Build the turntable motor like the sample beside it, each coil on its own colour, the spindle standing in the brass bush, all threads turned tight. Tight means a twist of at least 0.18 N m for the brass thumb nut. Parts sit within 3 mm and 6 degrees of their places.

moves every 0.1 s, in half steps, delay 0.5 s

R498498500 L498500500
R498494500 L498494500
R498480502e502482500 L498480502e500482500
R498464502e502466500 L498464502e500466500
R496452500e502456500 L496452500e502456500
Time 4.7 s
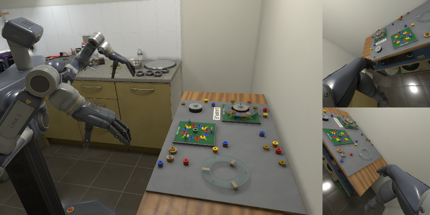C527 R455594387500600500599500515096t515488623i521606624m504606625r487607622l472604602e378596357 L439603561500600500401500485096t515512623i521394624m504394625r487393622l472396602e367590609

R496450500e502454500 L496450500e504454498
R498456500e502458500 L498456500e502458500
R498466502e500464500 L498466500e500464500
R498478502e496474500 L498480500e498474502
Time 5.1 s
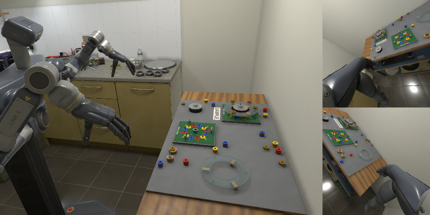C527 R455590387500600500599500515096t515488623i521606624m504606625r487607622l472604602e379591357 L439599561500600500401500485096t515512623i521394624m504394625r487393622l472396602e368585609

L498492502
hold
hold
hold
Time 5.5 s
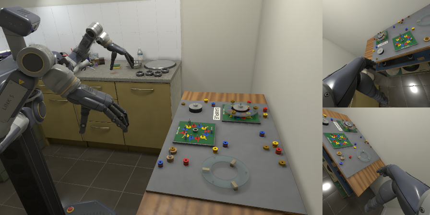C527 R455580387500600500599500515096t515488623i521606624m504606625r487607622l472604602e379582357 L439589561500600500401500485096t515512623i521394624m504394625r487393622l472396602e368576609

hold
hold
Li501500500r500507501l500501501
Li502500500m501500500r500533498l501518507
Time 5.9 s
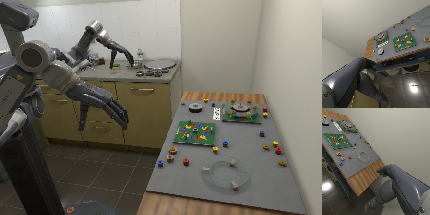C527 R455580387500600500599500515096t515488623i521606624m504606625r487607622l472604602e378581357 L439588561500600500401500485096t515512623i521394624m504394625r487393622l472396602e367575609

Li502500500m502500500r501561474l505549500
Lr502555453l507563474
Lr500530450l505544454
Lr501508473l501516459
Lr501501492
Lr501500498l501500496
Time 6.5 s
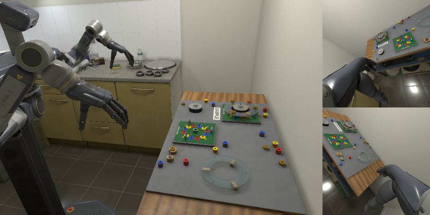C527 R455579387500600500599500515096t515488623i521606624m504606625r487607622l472604602e378581357 L439588561500600500401500485096t515512623i523395624m505394625r490429618l474417609e368575609

Lr500499496l501500498
Ri501500500r500494501l500499500 Lr500500498
Ri502500500m501500500r500467498l502482507 Lr500500498
Rm502500500r502438474l505451500 Lr500500499
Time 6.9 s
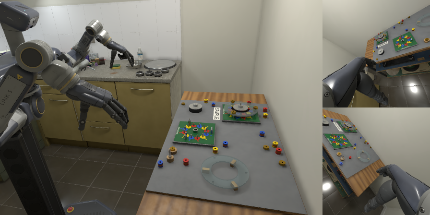C527 R455579387500600500599500515096t515488623i521606624m504606625r487607622l472604602e378581357 L439588561500600500401500485096t515512623i523394624m506394625r490460570l478461562e368575609

Ri502500500m502500500r502445453l507438474
Rr503469452l505456455 Lr500500499
Rl503484459
Rl500499479
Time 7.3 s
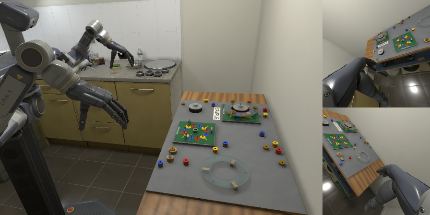C527 R455579387500600500599500515096t515488623i522605624m504606625r487596623l472600604e378581357 L439588561500600500401500485096t515512623i523394624m506394625r490460568l479461560e368575609

hold
Rr501500498l501500498 B500501498
Rr501500498 B502505493
Rr500500498 B504512486
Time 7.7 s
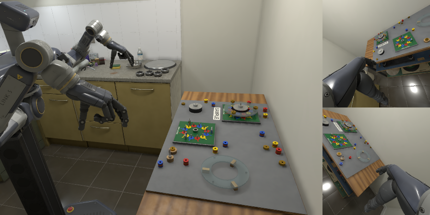C527 R455579387500600500599500515096t515488623i524605624m506606625r490540572l478538567e378581357 L439588561500600500401500485096t515512623i523394624m506394625r490460566l479461560e368575609

Rr500500498 B506518477
B508524469
B510530461
Rr500501499 B512536454
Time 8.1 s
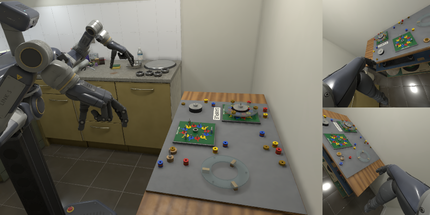C527 R454579386500600500599500514096t515488623i524605624m506606625r490539569l479539560e378581357 L440588561500600501401500486096t515512623i523394624m506394625r490460566l479461560e369575610

B514540448
L498500502 B516544442
B518548436
B519552431
